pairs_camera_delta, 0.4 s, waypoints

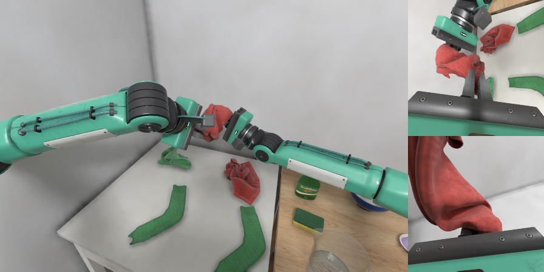R 32 -81 635, -76 -56 32, 26 -72 -64, 4. L -8 -9 528, 44 21 87, -35 94 -4, 6. Base. Head 12 30. Camera 1404, 0 -86 -50

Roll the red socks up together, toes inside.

R: position x=-1 y=+1 z=+0 rotation rx=-12.6 ry=-9.7 rz=+5.5 grip=+1 | L: position x=+2 y=+0 z=+0 rotation rx=+0.1 ry=-0.3 rz=-0.1 grip=-1 | base forward=+0 left=+0 turn_left=+0.0 | head pan=+0.0 tilt=+0.1
